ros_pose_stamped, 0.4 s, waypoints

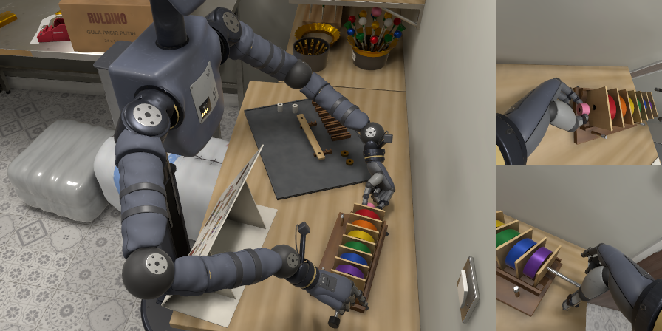R 551 -263 104, 14 20 -97, 99 0 14, 72, tips 15 -12 123, 15 106 124, 6 43 75, -10 40 66, -21 39 60. L 571 90 67, -28 -87 -41, -87 5 50, 11, tips 15 -28 124, 15 -64 126, 6 -45 63, -10 -43 56, -22 -42 51. Base. Camera 595 -914 1170, -27 67 -69, 94 33 -4
right_pose: {position: {x: 0.5508, y: -0.2629, z: 0.1042}, orientation: {x: -0.696, y: -0.707, z: -0.120, w: 0.020}}
right_gripper: {position: 0.0718}
right_thumb: {thumb_x: 0.0149, thumb_y: -0.0124, thumb_z: 0.1229}
right_index: {index_x: 0.0151, index_y: 0.1057, index_z: 0.1235}
right_middle: {middle_x: 0.0061, middle_y: 0.0431, middle_z: 0.0753}
right_ring: {ring_x: -0.0098, ring_y: 0.0401, ring_z: 0.0659}
right_little: {little_x: -0.0210, little_y: 0.0393, little_z: 0.0596}
left_pose: {position: {x: 0.5714, y: 0.0905, z: 0.0666}, orientation: {x: 0.665, y: -0.511, z: 0.180, w: 0.514}}
left_gripper: {position: 0.0112}
left_thumb: {thumb_x: 0.0151, thumb_y: -0.0283, thumb_z: 0.1242}
left_index: {index_x: 0.0153, index_y: -0.0642, index_z: 0.1257}
left_middle: {middle_x: 0.0063, middle_y: -0.0448, middle_z: 0.0629}
left_ring: {ring_x: -0.0102, ring_y: -0.0431, ring_z: 0.0557}
left_little: {little_x: -0.0221, little_y: -0.0421, little_z: 0.0505}
base: {forward: 0.0000, left: 0.0000, turn_left: 0.000}

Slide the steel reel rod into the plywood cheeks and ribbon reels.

right_pose: {position: {x: 0.5527, y: -0.2707, z: 0.1050}, orientation: {x: -0.668, y: -0.737, z: -0.103, w: -0.020}}
right_gripper: {position: 0.0717}
right_thumb: {thumb_x: 0.0149, thumb_y: -0.0127, thumb_z: 0.1229}
right_index: {index_x: 0.0149, index_y: 0.1060, index_z: 0.1241}
right_middle: {middle_x: 0.0061, middle_y: 0.0432, middle_z: 0.0746}
right_ring: {ring_x: -0.0099, ring_y: 0.0400, ring_z: 0.0657}
right_little: {little_x: -0.0207, little_y: 0.0394, little_z: 0.0597}
left_pose: {position: {x: 0.5713, y: 0.0904, z: 0.0668}, orientation: {x: 0.665, y: -0.511, z: 0.181, w: 0.514}}
left_gripper: {position: 0.0000}
left_thumb: {thumb_x: 0.0157, thumb_y: -0.0404, thumb_z: 0.1212}
left_index: {index_x: 0.0170, index_y: -0.0519, index_z: 0.1223}
left_ring: {ring_x: -0.0105, ring_y: -0.0425, ring_z: 0.0560}
left_little: {little_x: -0.0213, little_y: -0.0413, little_z: 0.0512}
base: {forward: -0.0002, left: 0.0000, turn_left: 0.000}
